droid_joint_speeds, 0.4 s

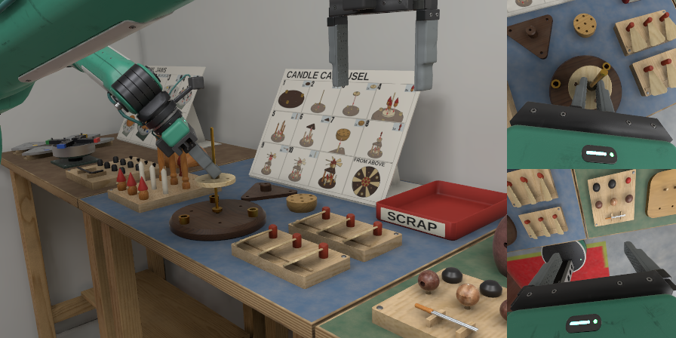R joints 141 71 -124 105 -72 100 -150, 498 -457 303, 0 0 -100, 0 -100 0, 110. L joints 96 26 -106 120 -131 64 -101, 545 -18 111, 53 -30 -79, -49 -87 1, 16. Torso joints 658. Base. Camera -12 -865 362, 59 77 -24, 78 -62 -6

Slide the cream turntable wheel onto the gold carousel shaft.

[0.00, 0.00, 0.00, 0.00, 0.00, 0.00, 0.00, 0.00, -0.22, -0.03, -0.11, -0.07, -0.30, -0.06, 0.08, 1.00, 0.000, 0.000, 0.000, 0.000]
